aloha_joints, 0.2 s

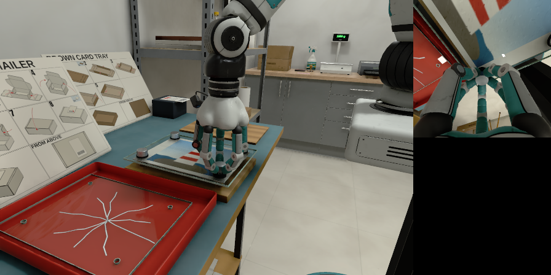R joints -44 20 117 0 42 -147, 391 322 70, 0 0 -100, -98 -19 0, 20, tips 0 -18 145, 17 -6 145, 10 14 146, -11 15 146, -17 -6 145. Torso joints 662. Base. Camera 168 779 315, 46 -82 -34, -87 -50 3
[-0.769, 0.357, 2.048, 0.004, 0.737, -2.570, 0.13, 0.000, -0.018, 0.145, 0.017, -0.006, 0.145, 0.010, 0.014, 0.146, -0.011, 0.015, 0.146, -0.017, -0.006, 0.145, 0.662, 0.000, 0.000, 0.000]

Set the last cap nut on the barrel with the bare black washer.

[-0.770, 0.363, 2.048, 0.003, 0.732, -2.757, 0.04, 0.000, -0.012, 0.142, 0.010, -0.003, 0.141, 0.005, 0.006, 0.140, -0.004, 0.008, 0.141, -0.009, -0.005, 0.141, 0.662, 0.000, 0.000, 0.000]
